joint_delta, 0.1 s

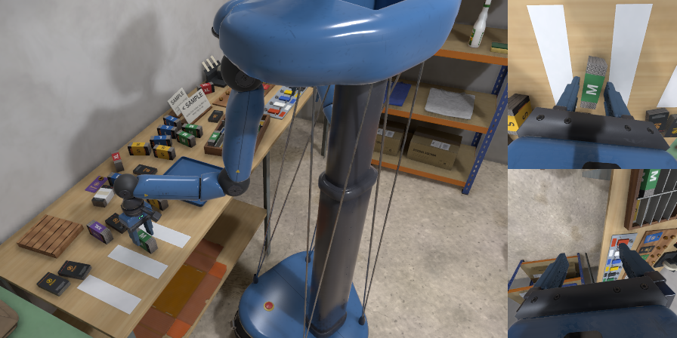R joints 20 -6 136 0 -111 33, 396 -331 217, 30 -11 -95, 78 60 18, 94. L joints 57 2 98 0 -99 -43, 278 524 49, 0 0 -100, -24 97 0, 46. Torso joints 756. Base. Camera -653 747 1040, 62 -46 -63, -62 -78 -3

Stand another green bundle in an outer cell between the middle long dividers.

L503499502505500493476 B500500500
